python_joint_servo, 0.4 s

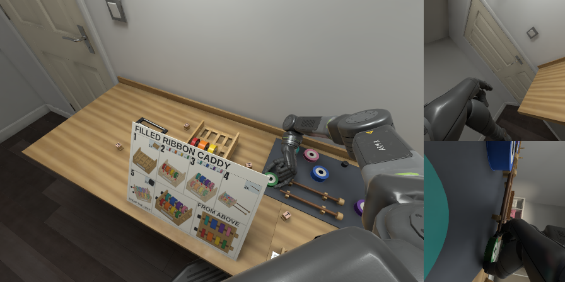R joints 62 48 -111 45 140 -102 140, 321 -363 18, -6 79 -60, -100 -8 0, 33, tips 15 14 124, 15 79 125, 7 44 65, -9 41 58, -21 40 52. L joints -6 48 40 115 62 -58 -5, 439 499 335, 57 0 -82, -82 0 -57, 72, tips 15 12 123, 15 -105 124, 6 -44 74, -10 -40 66, -22 -39 60. Torso joints 382. Base. Head -20 50. Camera 63 -26 669, 60 -22 -77, -34 -94 0
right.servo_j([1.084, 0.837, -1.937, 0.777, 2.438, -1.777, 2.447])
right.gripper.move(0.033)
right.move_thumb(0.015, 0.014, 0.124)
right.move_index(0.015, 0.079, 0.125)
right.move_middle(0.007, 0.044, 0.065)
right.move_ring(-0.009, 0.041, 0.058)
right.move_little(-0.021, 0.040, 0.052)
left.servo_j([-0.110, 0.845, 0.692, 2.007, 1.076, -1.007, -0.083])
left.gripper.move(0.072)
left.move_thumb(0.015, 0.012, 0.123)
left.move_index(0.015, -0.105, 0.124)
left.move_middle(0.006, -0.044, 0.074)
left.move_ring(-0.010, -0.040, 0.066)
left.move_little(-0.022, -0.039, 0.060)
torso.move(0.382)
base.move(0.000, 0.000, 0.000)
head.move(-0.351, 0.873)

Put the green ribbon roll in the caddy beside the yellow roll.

right.servo_j([1.317, 0.985, -1.932, 1.179, 2.238, -1.699, 2.530])
right.gripper.move(0.018)
right.move_thumb(0.015, 0.030, 0.122)
right.move_index(0.017, 0.064, 0.123)
right.move_middle(0.007, 0.045, 0.063)
right.move_ring(-0.010, 0.042, 0.057)
right.move_little(-0.021, 0.041, 0.052)
left.servo_j([-0.110, 0.845, 0.692, 2.007, 1.077, -1.007, -0.083])
left.move_index(0.015, -0.106, 0.124)
left.move_little(-0.021, -0.039, 0.060)
